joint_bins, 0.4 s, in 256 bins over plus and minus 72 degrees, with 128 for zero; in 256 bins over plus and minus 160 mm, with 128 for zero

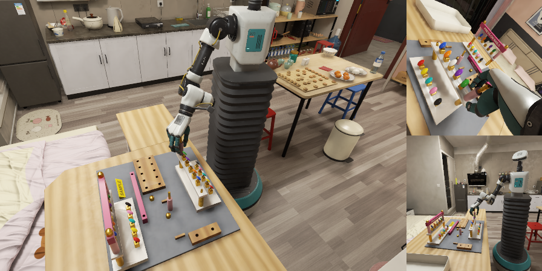R joints 7 26 109 0 -85 49, 459 -416 146, 7 1 -100, 72 -69 5, 36, tips 15 21 125, 24 73 125, 6 71 125, -10 40 62, -22 40 55. Torso joints 452. Base. Camera 1205 -486 801, -77 17 -62, 18 98 5

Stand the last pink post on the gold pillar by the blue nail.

133 132 135 133 116 127 89 128 128 128 128 128 128 128 128 128 128 128 130 128 127 129 128 128 128 128
